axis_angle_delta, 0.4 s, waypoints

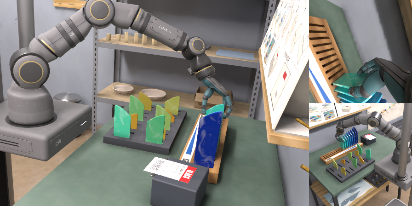R 594 199 129, -4 -34 -94, 98 15 -9, 42, tips 14 11 105, 17 58 104, 2 73 106. Base. Camera 652 -805 498, -23 91 -34, 96 27 8

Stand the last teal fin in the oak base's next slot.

position: 0.0 0.0 -1.1; rotation: -0.67 -0.16 0.72 0.1; gripper: 2.8; thumb: -0.2 1.5 -0.2; index: 0.0 0.0 0.0; middle: 0.1 -1.5 -0.3
base: 0.0 0.0 0.0
